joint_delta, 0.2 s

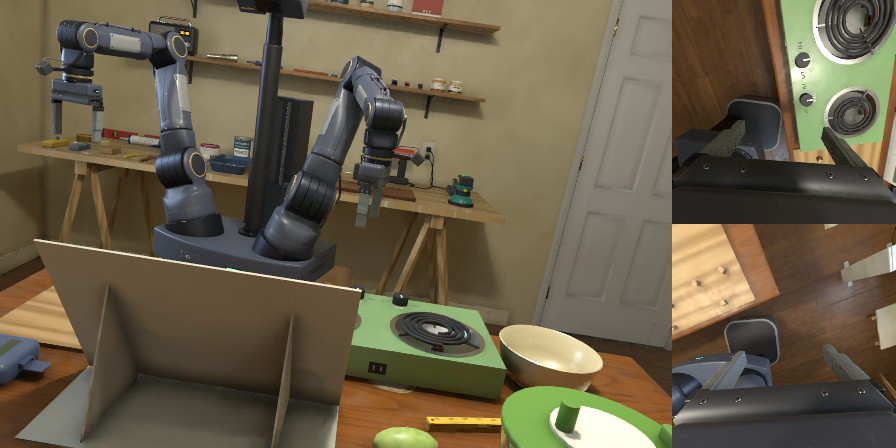R joints 1 -9 0 99 -20 89 -1, 321 -318 311, 0 0 -100, 1 -100 0, 110. L joints 27 -24 -6 117 -20 76 63, 204 402 239, 1 0 -100, 100 5 1, 110. Torso joints 433. Base. Camera 1312 705 502, -92 -31 -25, -35 93 14

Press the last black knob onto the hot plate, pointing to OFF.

done
